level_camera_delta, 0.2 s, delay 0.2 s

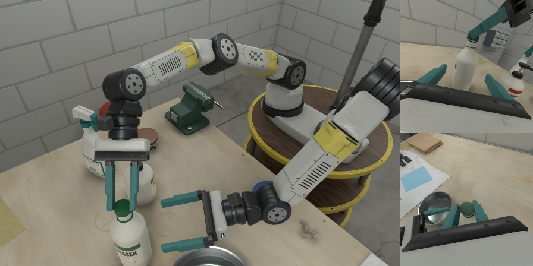R -166 549 374, 0 70 -71, -100 0 0, 36. L -76 646 384, -98 17 -11, -11 0 99, 110. Camera 791, 1 67 74, 100 -1 0

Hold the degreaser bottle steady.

R500502500500500500490 L447535492500500500500
